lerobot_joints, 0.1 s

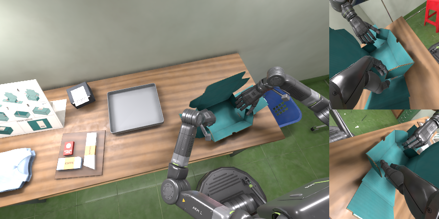R joints 60 33 -50 89 76 -92 -56, 496 -160 58, 10 -26 -96, -13 95 -27, 0, tips 64 96 79, 23 80 105, 4 84 111, -13 78 106, -31 69 91. L joints 47 32 -39 96 76 -83 -40, 470 113 51, 0 0 -100, -13 99 0, 20, tips 15 -29 124, 24 -65 125, 7 -65 125, -10 -40 64, -21 -39 58. Torso joints 254. Base. Camera 245 412 910, 41 -14 -90, -36 -93 -3
{"right_j1.pos": 60.0, "right_j2.pos": 32.9, "right_j3.pos": -50.1, "right_j4.pos": 88.8, "right_j5.pos": 76.1, "right_j6.pos": -91.9, "right_j7.pos": -55.8, "right_grip.pos": 0, "right_thumb_x.pos": 64.3, "right_thumb_y.pos": 95.7, "right_thumb_z.pos": 79.5, "right_index_x.pos": 23.3, "right_index_y.pos": 80.2, "right_index_z.pos": 105.2, "right_middle_x.pos": 4.5, "right_middle_y.pos": 84.1, "right_middle_z.pos": 111.2, "right_ring_x.pos": -13.3, "right_ring_y.pos": 78.3, "right_ring_z.pos": 105.8, "right_little_x.pos": -31.4, "right_little_y.pos": 69.0, "right_little_z.pos": 91.3, "left_j1.pos": 47.3, "left_j2.pos": 32.0, "left_j3.pos": -38.7, "left_j4.pos": 96.4, "left_j5.pos": 76.0, "left_j6.pos": -83.0, "left_j7.pos": -40.3, "left_grip.pos": 21, "left_thumb_x.pos": 14.9, "left_thumb_y.pos": -29.3, "left_thumb_z.pos": 123.9, "left_index_x.pos": 23.8, "left_index_y.pos": -64.5, "left_index_z.pos": 125.1, "left_middle_x.pos": 6.6, "left_middle_y.pos": -64.8, "left_middle_z.pos": 125.0, "left_ring_x.pos": -9.7, "left_ring_y.pos": -40.4, "left_ring_z.pos": 64.0, "left_little_x.pos": -21.3, "left_little_y.pos": -38.8, "left_little_z.pos": 57.9, "t1.pos": 254.4, "forward.pos": 0.0, "left.pos": 0.0, "turn_left.pos": 0.0}

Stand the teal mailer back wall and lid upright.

{"right_j1.pos": 60.2, "right_j2.pos": 32.4, "right_j3.pos": -50.5, "right_j4.pos": 87.9, "right_j5.pos": 75.7, "right_j6.pos": -92.0, "right_j7.pos": -55.8, "right_grip.pos": 0, "right_thumb_x.pos": 64.1, "right_thumb_y.pos": 95.8, "right_thumb_z.pos": 80.1, "right_index_x.pos": 23.4, "right_index_y.pos": 79.9, "right_index_z.pos": 105.1, "right_middle_x.pos": 4.5, "right_middle_y.pos": 84.2, "right_middle_z.pos": 111.1, "right_ring_x.pos": -13.4, "right_ring_y.pos": 81.1, "right_ring_z.pos": 106.9, "right_little_x.pos": -31.4, "right_little_y.pos": 68.9, "right_little_z.pos": 91.2, "left_j1.pos": 48.7, "left_j2.pos": 32.3, "left_j3.pos": -38.1, "left_j4.pos": 97.6, "left_j5.pos": 76.9, "left_j6.pos": -84.6, "left_j7.pos": -38.7, "left_grip.pos": 31, "left_thumb_x.pos": 14.9, "left_thumb_y.pos": -23.3, "left_thumb_z.pos": 123.9, "left_index_x.pos": 23.8, "left_index_y.pos": -69.5, "left_index_z.pos": 125.1, "left_middle_x.pos": 6.6, "left_middle_y.pos": -69.8, "left_middle_z.pos": 124.9, "left_ring_x.pos": -9.8, "left_ring_y.pos": -40.3, "left_ring_z.pos": 65.5, "left_little_x.pos": -21.1, "left_little_y.pos": -39.2, "left_little_z.pos": 59.5, "t1.pos": 254.3, "forward.pos": 0.0, "left.pos": 0.0, "turn_left.pos": 0.0}
